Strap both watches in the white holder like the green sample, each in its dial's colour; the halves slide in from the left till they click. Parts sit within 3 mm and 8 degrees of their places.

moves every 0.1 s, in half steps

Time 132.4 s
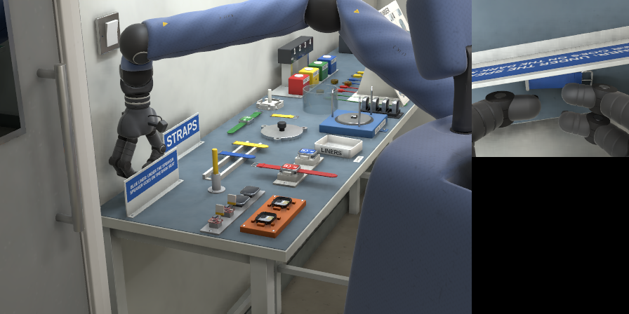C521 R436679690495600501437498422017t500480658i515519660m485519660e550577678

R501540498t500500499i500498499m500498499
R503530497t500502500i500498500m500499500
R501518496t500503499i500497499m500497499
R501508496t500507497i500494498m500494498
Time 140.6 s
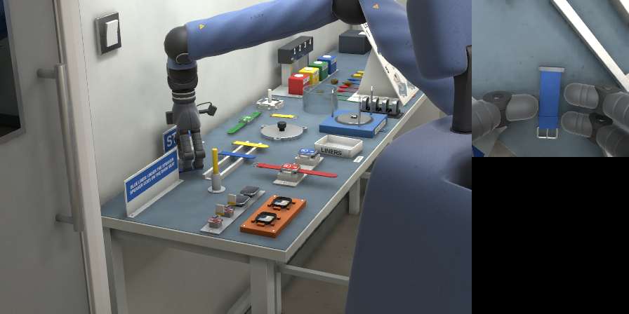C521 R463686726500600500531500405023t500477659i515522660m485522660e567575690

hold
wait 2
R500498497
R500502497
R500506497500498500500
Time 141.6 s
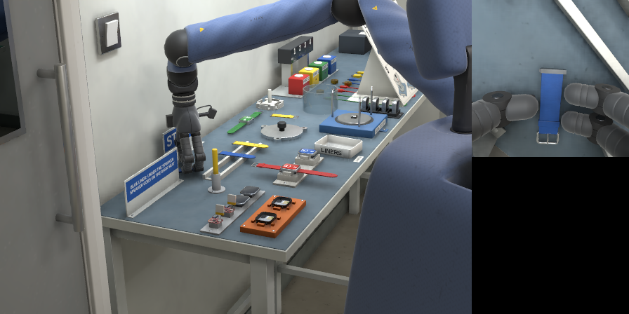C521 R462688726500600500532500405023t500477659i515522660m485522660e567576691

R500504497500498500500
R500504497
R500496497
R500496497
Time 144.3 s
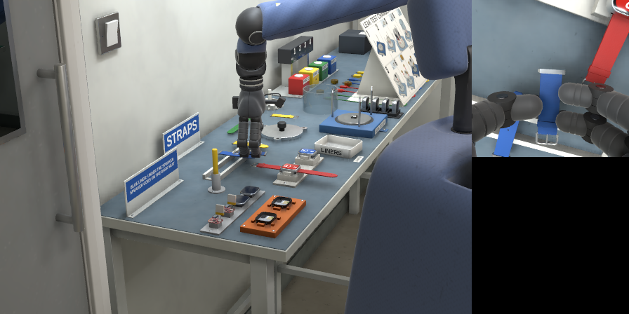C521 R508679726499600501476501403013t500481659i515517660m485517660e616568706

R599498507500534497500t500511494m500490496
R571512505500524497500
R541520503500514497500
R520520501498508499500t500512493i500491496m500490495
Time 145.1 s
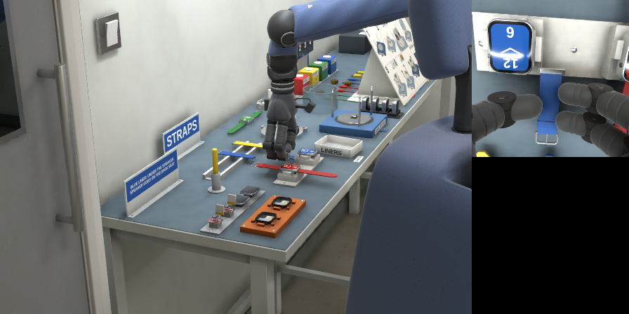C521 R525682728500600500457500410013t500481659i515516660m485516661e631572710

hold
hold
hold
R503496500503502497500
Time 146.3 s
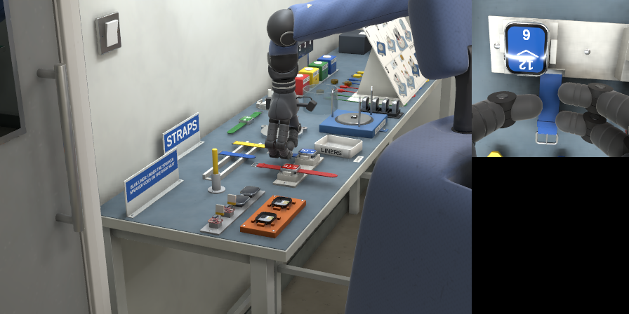C521 R527682731502600503456503410013t500481659i515516660m485516661e631571710

R504496508e500500500
R505496507e503500500
R505496507e502502501
R504498508
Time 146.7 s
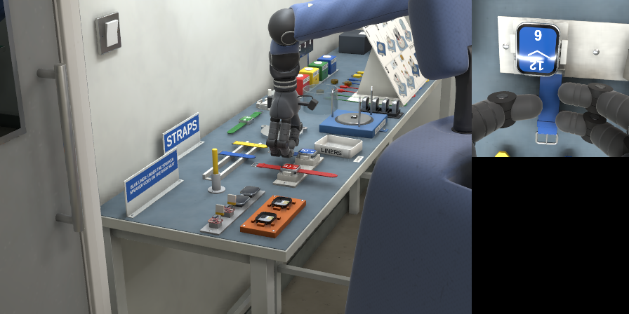C521 R528682733502600503456503410013t500481659i515516660m485516661e632571709

R504498508
R506498508
R506496508
R505496509
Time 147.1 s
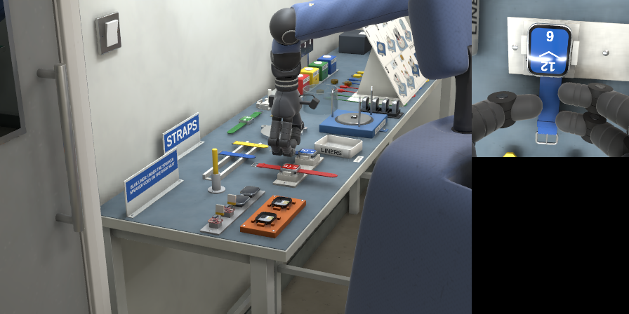C521 R529682735502600503456503410013t500481659i515516660m485516661e632571710

R503496505
hold
R500498497
hold
hold
R500496497
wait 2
Rt500508495i500495497m500494497
Rt500501500i500499500m500499500
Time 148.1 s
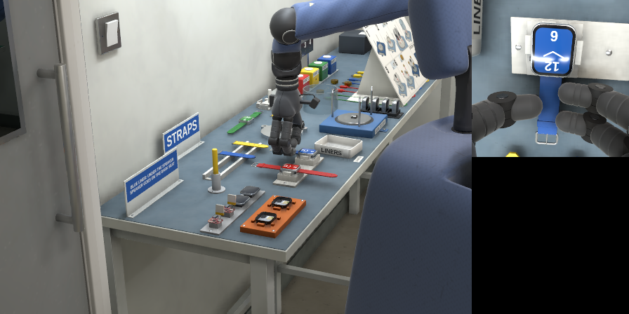C521 R529682736502600503456503410013t500481659i515517660m485516661e633571710

Rt500499500i500501500m500501500
Rt500497500i500503500m500503500
Rt500496500i500505500m500505500
Rt500493500i500507500m500508500
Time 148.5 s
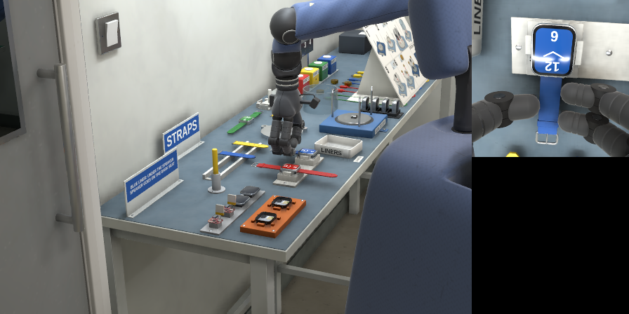C521 R530682736502600503456503410020t500477660i515520660m485520661e633571710

Rt500495500
Rt500498499m500503499
hold
hold
R498492496500496500500
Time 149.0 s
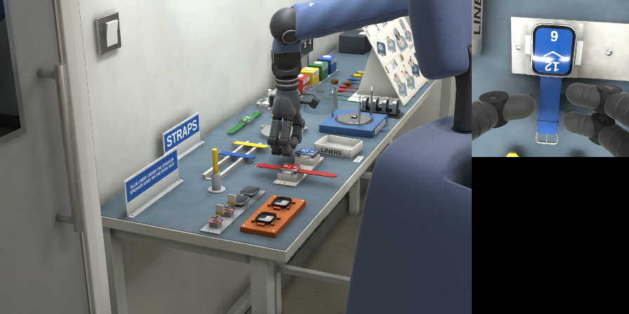C521 R529682736502600503456503410027t500474659i515524660m485524660e633571710

R497480497499486502500
R491470498499470502500
R481466497500448500500
R471470497500428500500e470474483
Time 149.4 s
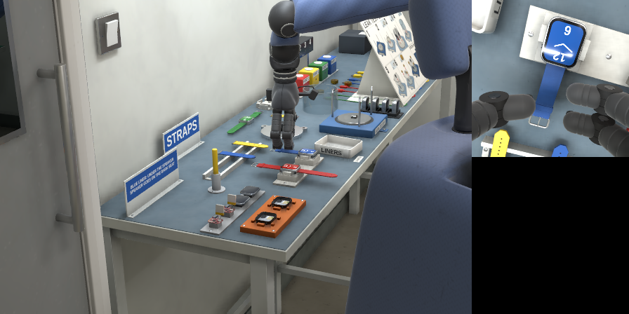C521 R527677736500600503483503402027t500474659i515524660m485524660e632568708

R460482498500414500500e460476482
R456490503499408502500e456482484
R456496503499404502500e455486486
R459498505499402502500e456484484
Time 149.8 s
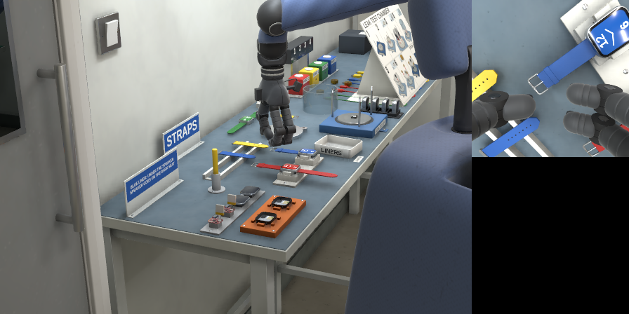C521 R519675737499600502539502408027t500474659i515524660m485524660e623563704

R461500504500402500500e453484482
R462502505500402500500e451486480
R462502505500402500500e451486480
R462500505499402502500e451486478
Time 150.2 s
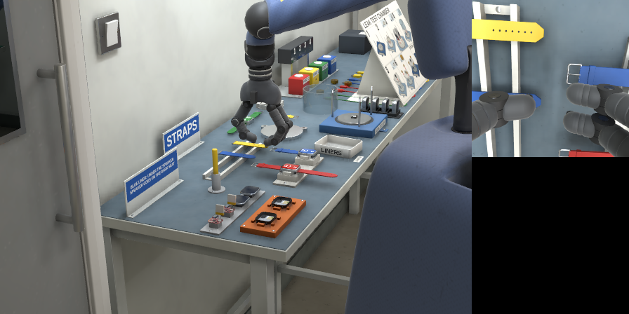C521 R510676738499600500593501464027t500474659i515524660m485524660e613559699

R461500504500404503500e448484475
R461500504502404501500e445486472
R461500504502404501500e441488471
R459502505500404500500
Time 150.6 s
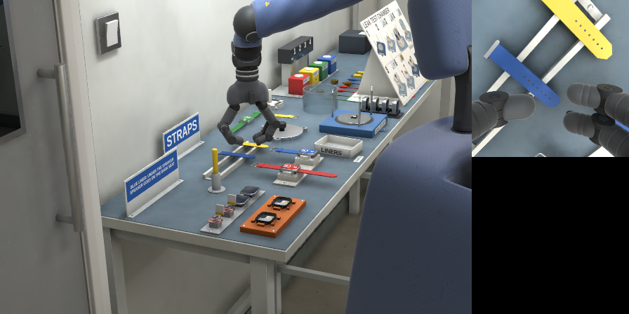C521 R502677740499600499595501532027t500474659i515524660m485524660e602554693

R458502507500404500500
R458504507502410501500e444502480
R465512502502424501500e463522503
R476516498502438501500e482538524
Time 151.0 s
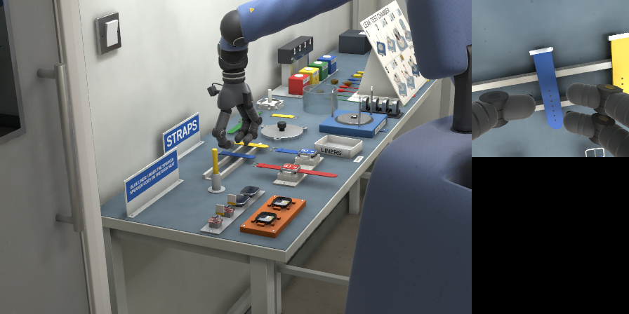C521 R495678741500600499564500577027t500474659i515524660m485524660e590554688

R488520498502454501500e496540530
R496514499502470501500e499530523
Re497520513
R499500494
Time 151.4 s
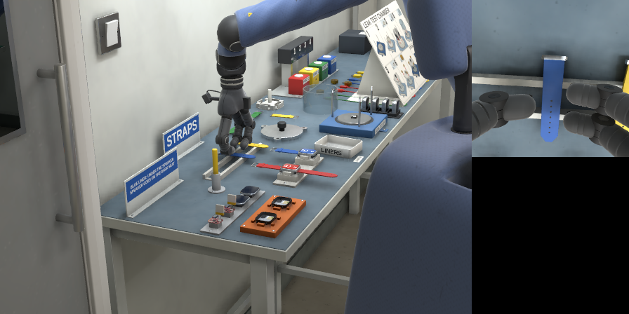C521 R493682741500600500544500590027t500474659i515524660m485524660e591559692

R500496497
hold
hold
hold
R500498497t500502500i500499500
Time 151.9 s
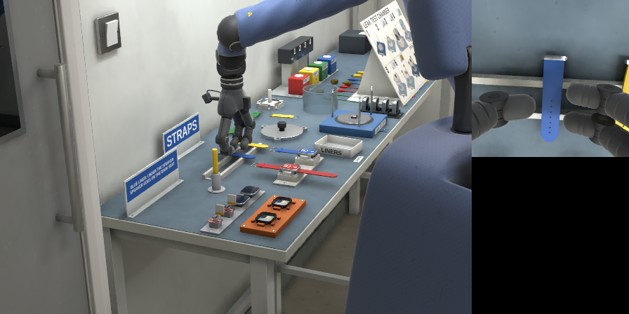C521 R493682741500600500544500590027t500474659i515524660m485524660e591559693

R501502498500498500500t500505499i500497499m500498500e495516512
R501508498500496500500t500502500i500499500m500499500e497522516
R500510500t500504499i500497499m500497499e497526519
R500508497t500506498i500495498m500495498e497526519
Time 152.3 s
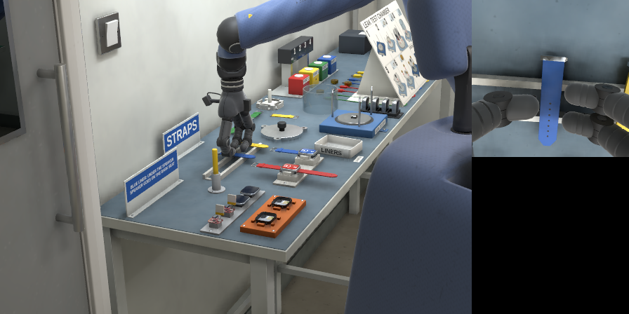C521 R493684742500600500543500590021t500479658i515522660m485522659e591562695

R500506497t500499500i500499500m500499500e499524517
R500504497t500497501m500501501e497524516
R500504497i500502501e497524516
R500504497e499524517
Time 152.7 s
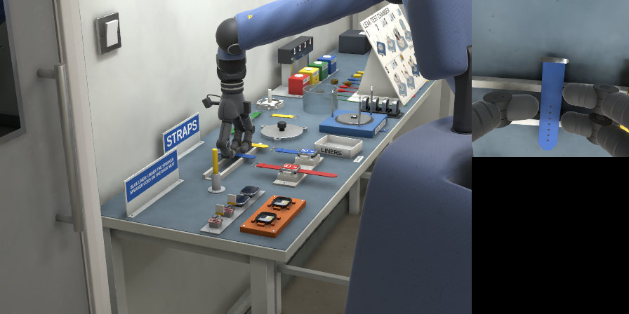C521 R493685742500600500543500591021t500477658i515521659m485522660e593565698

R500504497e499524517
R500496497e491502498
hold
Ri500502502
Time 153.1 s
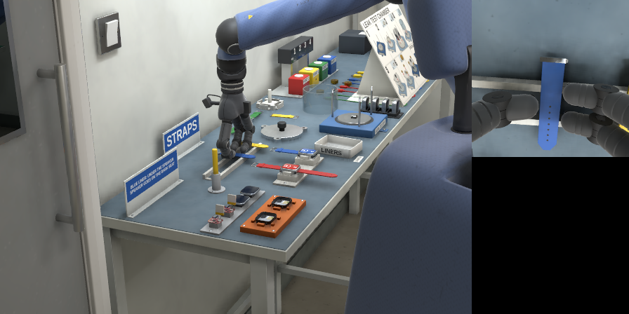C521 R493685742500600500543500591022t500477658i515521660m485522660e593565698

Ri500501501
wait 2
Rt500505500i500496500m500495500
Ri500495500
Rm500495500
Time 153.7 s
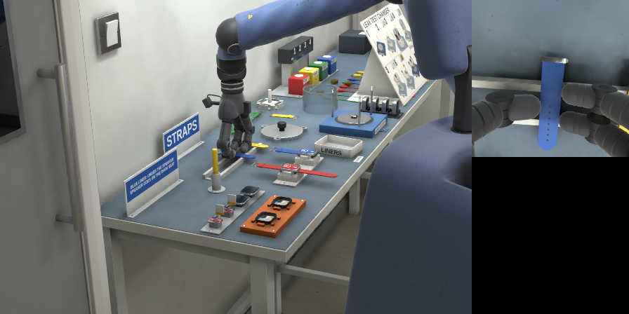C521 R493685742500600500543500590016t500480658i515519660m485519660e593565698

Rt500503500i500495500m500495500
Rt500500499i500499500m500499500
Rt500504497i500497498m500496498
Rt500508495i500494496m500494496
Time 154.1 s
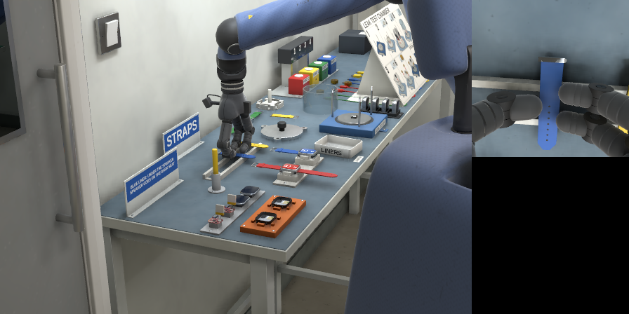C521 R493685742500600500543500590014t500481658i515517660m485517660e593565698

Rt500510494i500492496m500492495
R505490494t500511494i500491496m500491496
R516476487e517506511
R535462477e544500516
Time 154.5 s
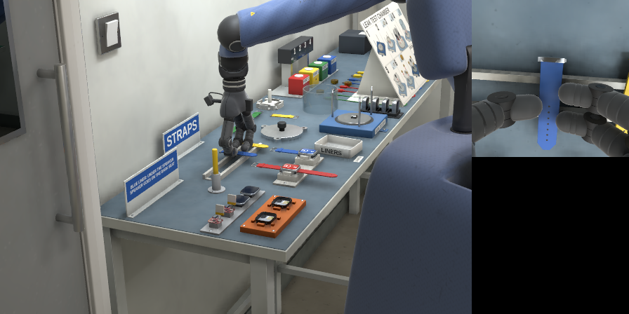C521 R495683740500600500543500590013t500481659i515517660m485517660e595565698

R563460464e571486515
R589462452
R607470440
R615480440
